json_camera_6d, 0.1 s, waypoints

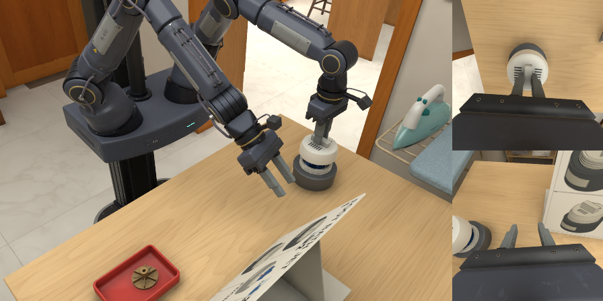R 134 79 897, 58 80 17, -52 52 -67, 44. L 247 -34 1020, -3 78 63, -73 41 -54, 15. Base. Camera 1591, 3 -78 -63
{"right": {"position": [0.134, 0.079, 0.897], "rotation": [0.622, -0.304, -0.722, -0.524, 0.524, -0.672], "gripper": 0.044}, "left": {"position": [0.247, -0.034, 1.020], "rotation": [0.683, 0.472, -0.557, -0.730, 0.415, -0.544], "gripper": 0.015}, "base": [0.000, 0.000, 0.000]}

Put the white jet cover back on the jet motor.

{"right": {"position": [0.133, 0.079, 0.897], "rotation": [0.624, -0.306, -0.719, -0.518, 0.527, -0.674], "gripper": 0.044}, "left": {"position": [0.248, -0.029, 1.025], "rotation": [0.682, 0.472, -0.559, -0.731, 0.412, -0.544], "gripper": 0.000}, "base": [0.000, 0.000, -0.001]}
